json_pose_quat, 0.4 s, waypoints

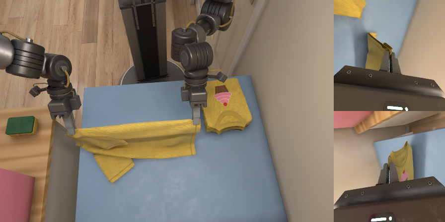R 502 -325 972, 61 -9 -79, -78 11 -62, 5. L 557 68 973, 60 -9 -79, 78 -11 61, 4. Camera 808 -74 1687, -39 7 -92, 22 98 -1
{"right": {"position": [0.502, -0.325, 0.972], "rotation": [0.213, -0.620, 0.713, -0.248], "gripper": 0.005}, "left": {"position": [0.557, 0.068, 0.973], "rotation": [0.244, 0.714, 0.621, 0.211], "gripper": 0.004}}

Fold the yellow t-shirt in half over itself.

{"right": {"position": [0.496, -0.324, 0.967], "gripper": 0.007}, "left": {"position": [0.552, 0.068, 0.968], "gripper": 0.006}}
